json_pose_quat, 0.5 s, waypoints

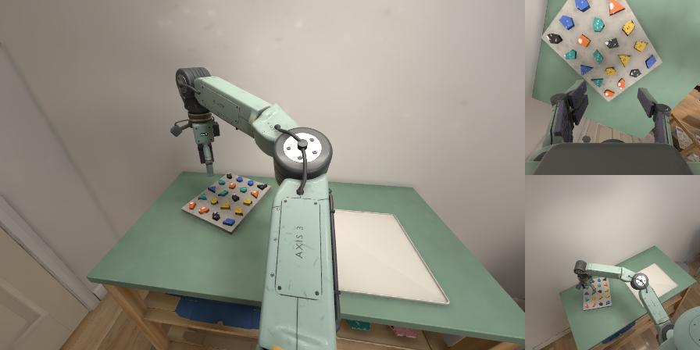R 766 247 179, 0 0 -100, -89 -45 0, 82. Base. Camera 245 10 490, 84 10 -54, 11 -99 0
{"arm": {"position": [0.766, 0.247, 0.179], "rotation": [0.000, -0.852, 0.524, 0.001], "gripper": 0.082}, "base": [0.000, 0.000, 0.000]}

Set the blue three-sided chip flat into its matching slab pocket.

{"done": true}
